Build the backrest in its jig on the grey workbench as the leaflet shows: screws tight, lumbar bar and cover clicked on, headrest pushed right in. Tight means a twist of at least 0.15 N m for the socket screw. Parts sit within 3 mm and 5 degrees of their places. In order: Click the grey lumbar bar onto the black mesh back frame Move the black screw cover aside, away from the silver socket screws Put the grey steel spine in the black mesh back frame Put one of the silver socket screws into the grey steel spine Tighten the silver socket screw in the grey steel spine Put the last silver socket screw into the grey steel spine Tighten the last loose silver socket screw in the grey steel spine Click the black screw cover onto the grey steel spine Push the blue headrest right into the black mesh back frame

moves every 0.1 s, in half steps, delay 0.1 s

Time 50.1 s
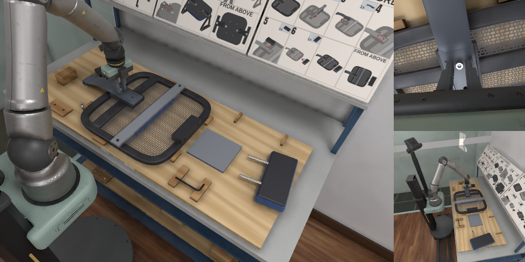C548 R435704483500600500549500587018e409581424

R500500500500386500500
R500500500500384500500
R500500500500384500500
R500500500498384501500
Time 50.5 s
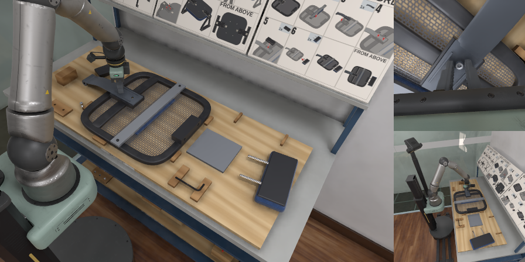C548 R435704483500600500463500593018e416581422

R500500500498384501500
R500500500500386500500
R500500500500386500500
R500500500500384500500
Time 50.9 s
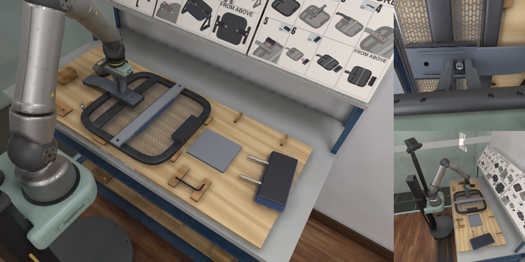C548 R435704483500600500409500542018e421581421

R500500500500384500500
R500500500500384500500
R500500500498386501500
R500500500498386501500
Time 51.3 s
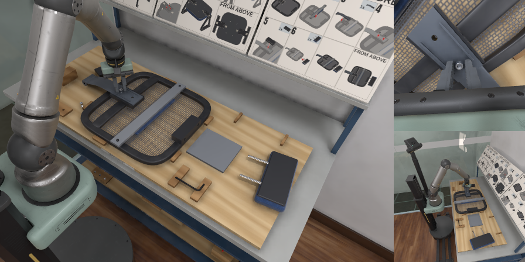C548 R435704483500600500416500446018e429582418

R500500500501384502500
R500500500501384502500
R500500500500384500500
R500500500500386500500e543516489
